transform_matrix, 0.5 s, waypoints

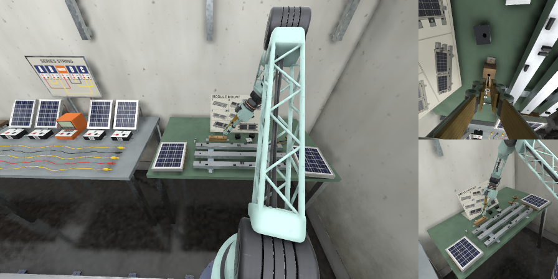R 674 -531 911, 36 41 -84, -75 66 0, 12. Base. Camera 45 156 1605, 59 -49 -64, -64 -77 0
matrix: -0.551 -0.751 0.364 0.674 -0.630 0.660 0.408 -0.531 -0.547 -0.004 -0.837 0.911; gripper: 0.012
base: 0.000 0.000 0.000

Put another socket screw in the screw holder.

matrix: -0.552 -0.752 0.362 0.674 -0.631 0.660 0.408 -0.531 -0.545 -0.003 -0.838 0.907; gripper: 0.009
